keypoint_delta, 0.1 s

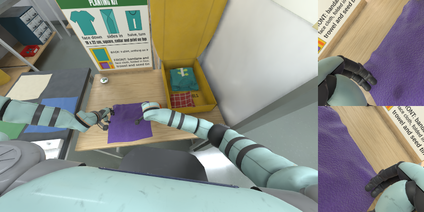R -81 596 304, 0 100 0, -36 0 93, 36, tips 12 15 105, 18 64 106, 3 63 105. L -291 594 268, 1 100 0, -14 1 -99, 37, tips 13 -15 104, 18 -64 105, 3 -64 105. Base. Head 7 55. Camera 1412, -1 86 51, 100 1 0

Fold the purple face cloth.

R500505493502499495502499504t500500500i501500500m500500500 L502504492500501499496501500t500500500i500500500m500499500 B500500500
